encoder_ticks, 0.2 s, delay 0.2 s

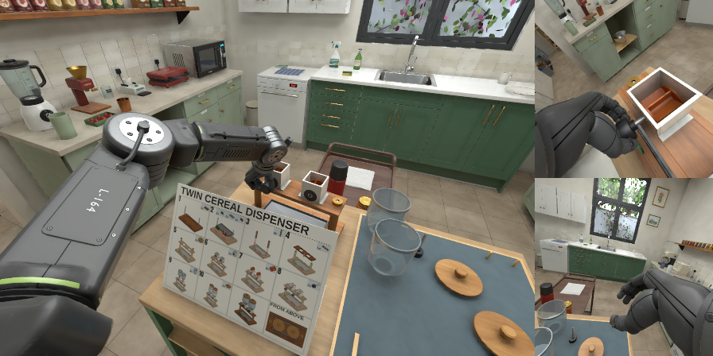R joints 68 68 -35 106 67 -71 59, 573 -331 454, 38 41 -83, 90 -35 24, 27, tips 13 20 104, 20 59 106, 5 59 106, -9 33 56, -18 32 50. L joints 102 32 -123 66 84 -68 123, 665 286 189, 18 -29 -94, -18 -95 26, 27, tips 11 -18 104, 19 -59 105, 4 -57 105, -9 -36 47, -18 -35 43. Torso joints 849. Base. Head 25 36. Camera 134 36 655, 73 34 -59, 42 -91 0
2821,2822,1653,3254,2814,1241,2716,27,13,20,104,20,59,106,5,59,106,-9,33,56,-18,32,50,3204,2412,646,2803,3003,1276,3444,27,11,-18,104,19,-59,105,4,-57,105,-9,-36,47,-18,-35,43,849,0,0,2048,2330,2458

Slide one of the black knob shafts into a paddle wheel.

2821,2822,1653,3253,2813,1242,2715,27,13,20,104,19,59,106,5,60,106,-9,33,56,-18,32,51,3197,2402,650,2780,3007,1277,3433,12,14,-50,92,18,-41,100,4,-43,99,-9,-36,47,-18,-35,43,849,0,0,2048,2330,2458
